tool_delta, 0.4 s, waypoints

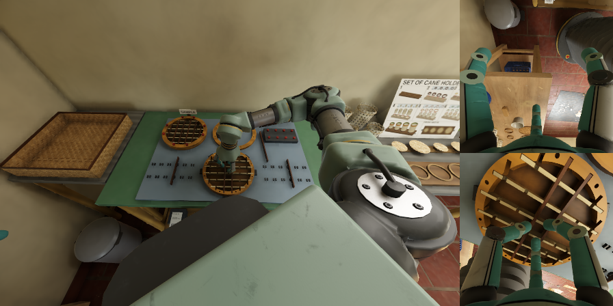R -12 584 373, -7 100 2, 100 7 -4, 27, tips 0 -18 147, 20 10 147, -21 11 148. L -514 329 10, 0 100 0, 86 0 51, 142, tips 0 82 147, 71 -41 147, -71 -41 147. Base. Head -30 53. Camera 645, 0 80 60, 100 0 0

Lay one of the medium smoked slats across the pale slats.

R630606488498507557496t500499500i497499499m505499499 L500501500500500500500 B500500500
